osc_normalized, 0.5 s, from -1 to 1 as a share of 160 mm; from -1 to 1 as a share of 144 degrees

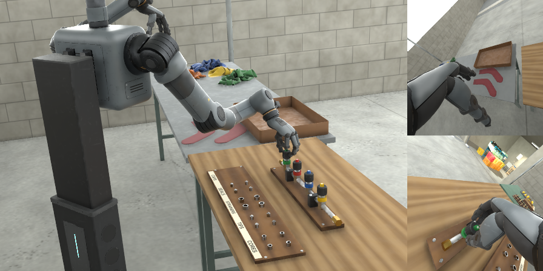R 578 -374 104, -1 0 -100, -14 -99 0, 39, tips 17 19 123, 26 74 124, 6 74 125, -13 40 67. L 561 231 530, 0 0 -100, -100 0 0, 96, tips 17 13 122, 29 -106 123, 6 -107 125, -18 -107 121. Base. Camera -1036 -1279 841, 73 59 -34, 61 -79 -7

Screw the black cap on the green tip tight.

[-0.009, 0.012, -0.003, -0.002, 0.004, 0.420, 0.18, 0.000, 0.000, 0.000, 0.000, 0.000, 0.000, 0.000, 0.000, 0.000, 0.000, 0.000, 0.000, 0.000, -0.003, 0.000, 0.000, 0.000, 0.000, -1.00, 0.000, 0.000, 0.000, 0.000, 0.000, 0.000, 0.000, 0.000, 0.000, 0.000, 0.000, 0.000, 0.000, 0.000, 0.000]
